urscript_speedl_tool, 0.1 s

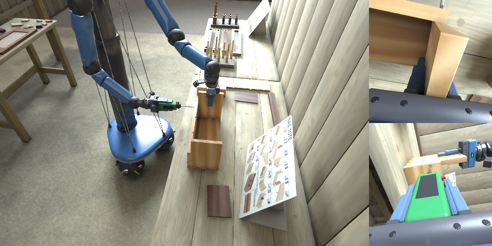R -87 909 1093, 99 -1 -13, -1 -100 2, 46. L 142 866 1063, 0 100 0, 13 0 99, 20. Base. Camera 993, 0 69 72, 100 1 0

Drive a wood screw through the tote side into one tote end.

speedl(in_tool([-0.002, 0.000, -0.112, 0.00, 0.00, 0.00]), a=5) # right
rq_move(156) # right
speedl(in_tool([-0.013, -0.004, -0.025, 0.00, 0.00, 0.00]), a=5) # left
rq_move(255) # left
set_base([0.003, 0.002, 0.00])
